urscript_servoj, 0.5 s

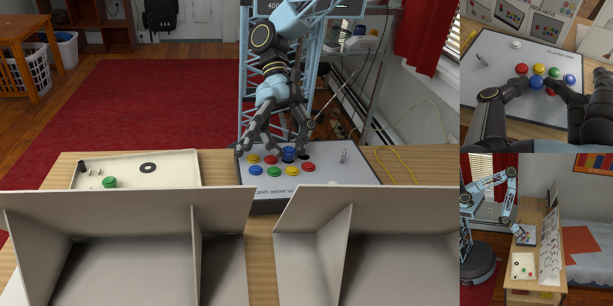R joints -32 66 -47 136 151 73 -55, 669 -39 83, 74 16 -65, 29 -95 9, 29, tips 0 -27 176, 30 111 167, 0 25 178, -30 114 166. Torso joints 584. Camera 1319 -152 537, -81 -3 -59, -4 100 0
servoj([-0.5671, 1.1448, -0.8130, 2.3658, 2.6317, 1.2785, -0.9631])
rq_move(207)
set_thumb([0.000, -0.027, 0.176])
set_index([0.030, 0.111, 0.167])
set_middle([0.000, 0.025, 0.178])
set_ring([-0.030, 0.114, 0.166])
set_torso([0.584])

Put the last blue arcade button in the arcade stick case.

servoj([-0.5626, 1.1602, -0.8016, 2.3572, 2.6453, 1.2821, -0.9666])
rq_move(232)
set_thumb([0.000, -0.023, 0.175])
set_middle([0.000, 0.018, 0.177])
